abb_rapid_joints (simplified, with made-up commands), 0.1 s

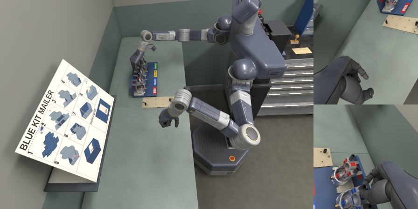R joints 32 75 -62 63 76 -71 -23, 648 -161 159, 2 0 -100, 71 70 2, 1, tips 13 36 125, 16 59 126, 7 45 74, -9 41 65, -21 40 59. L joints 78 87 -63 96 92 -96 -7, 419 372 241, -24 11 -96, -88 40 26, 12, tips 15 -27 124, 15 -65 125, 7 -43 74, -10 -40 66, -22 -39 60. Torso joints 591. Base. Camera 408 928 1074, 9 -64 -77, -100 -3 -9
T_ROB_R: MoveAbsJ [32.2,74.5,-61.7,62.5,75.9,-70.8,-22.7], v10, fine, tool0;
T_ROB_R: g_MoveTo 1.0;
T_ROB_R: Set_thumb [13.4,35.9,124.9];
T_ROB_R: Set_index [15.9,59.2,125.5];
T_ROB_R: Set_middle [6.6,44.6,73.8];
T_ROB_R: Set_ring [-9.5,41.0,65.0];
T_ROB_R: Set_little [-21.3,39.7,58.8];
T_ROB_L: MoveAbsJ [78.3,86.6,-62.8,96.4,92.3,-95.6,-6.6], v10, fine, tool0;
T_ROB_L: g_MoveTo 12.0;
T_ROB_L: Set_thumb [14.9,-27.3,124.0];
T_ROB_L: Set_index [15.5,-65.5,125.1];
T_ROB_L: Set_middle [6.6,-43.2,73.9];
T_ROB_L: Set_ring [-9.7,-40.2,65.8];
T_ROB_L: Set_little [-21.5,-38.8,59.6];
Set_torso [590.7];
Set_base [0.0,0.0,0.0];

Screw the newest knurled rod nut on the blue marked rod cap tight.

T_ROB_R: MoveAbsJ [32.2,74.6,-61.6,62.6,75.9,-70.9,-22.7], v10, fine, tool0;
T_ROB_R: g_MoveTo 2.9;
T_ROB_R: Set_thumb [15.4,33.9,124.9];
T_ROB_R: Set_index [14.9,62.2,125.5];
T_ROB_R: Set_ring [-9.5,41.0,65.2];
T_ROB_R: Set_little [-21.0,39.7,58.0];
T_ROB_L: g_MoveTo 11.7;
T_ROB_L: Set_thumb [14.7,-27.2,124.0];
T_ROB_L: Set_index [14.5,-65.6,124.8];
T_ROB_L: Set_middle [6.5,-43.2,73.9];
T_ROB_L: Set_ring [-9.8,-40.3,65.9];
T_ROB_L: Set_little [-21.3,-38.8,59.6];
Set_base [-0.2,0.1,0.0];
